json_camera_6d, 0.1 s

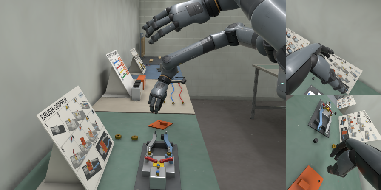R 69 72 1395, -18 93 33, -46 22 -86, 28, tips 16 25 124, 26 69 124, 6 69 124, -13 40 66. L 62 -194 828, -48 37 79, 80 -18 57, 96, tips 17 13 122, 29 -106 123, 6 -107 125, -18 -107 121. Base. Camera 505, 0 -97 -23
{"right": {"position": [0.069, 0.072, 1.395], "rotation": [0.870, 0.311, -0.384, -0.458, 0.218, -0.862], "gripper": 0.028, "thumb": [0.016, 0.025, 0.124], "index": [0.026, 0.069, 0.124], "middle": [0.006, 0.069, 0.124], "ring": [-0.013, 0.040, 0.066]}, "left": {"position": [0.062, -0.194, 0.828], "rotation": [-0.359, -0.909, 0.210, 0.798, -0.183, 0.574], "gripper": 0.096, "thumb": [0.017, 0.013, 0.122], "index": [0.029, -0.106, 0.123], "middle": [0.006, -0.107, 0.125], "ring": [-0.018, -0.107, 0.121]}, "base": [0.000, 0.000, 0.000]}

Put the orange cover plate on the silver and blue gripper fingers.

{"right": {"position": [0.094, 0.073, 1.439], "rotation": [0.857, 0.205, -0.473, -0.510, 0.210, -0.834], "gripper": 0.028, "thumb": [0.016, 0.024, 0.124], "index": [0.025, 0.069, 0.124], "middle": [0.006, 0.069, 0.124], "ring": [-0.013, 0.040, 0.066]}, "left": {"position": [0.062, -0.194, 0.828], "rotation": [-0.359, -0.909, 0.210, 0.798, -0.183, 0.574], "gripper": 0.096, "thumb": [0.017, 0.013, 0.122], "index": [0.029, -0.106, 0.124], "middle": [0.006, -0.107, 0.125], "ring": [-0.018, -0.107, 0.121]}, "base": [0.000, 0.000, 0.000]}
